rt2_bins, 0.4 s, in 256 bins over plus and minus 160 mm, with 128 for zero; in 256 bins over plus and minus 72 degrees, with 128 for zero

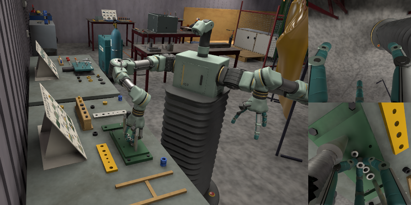R 519 -104 55, 10 -12 -99, -1 -99 12, 15, tips 0 -14 146, 14 9 147, -15 8 147. L 290 403 228, 0 0 -100, 0 -100 0, 142, tips 0 82 147, 71 -41 147, -71 -41 147. Base. Camera 1349 572 753, -76 -51 -41, -58 81 7

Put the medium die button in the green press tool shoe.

0 129 128 126 132 135 128 254 128 127 128 128 128 128 128 128 128 128 128 128 128 128 128 0 128 128 128 128 128 128 128 128 128 128 128 128
